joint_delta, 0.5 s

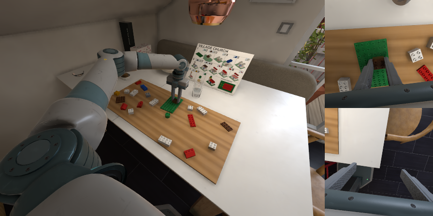R joints 136 60 -106 125 -58 98 -116, 420 -310 331, 0 0 -100, 0 -100 0, 128. L joints 91 48 -100 81 92 -80 39, 680 381 43, 0 0 -100, 10 -99 0, 31. Torso joints 596. Base. Head 38 43. Camera 120 51 576, 57 45 -69, 62 -78 0

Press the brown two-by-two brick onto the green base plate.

L494500500498497505499490 B500500500
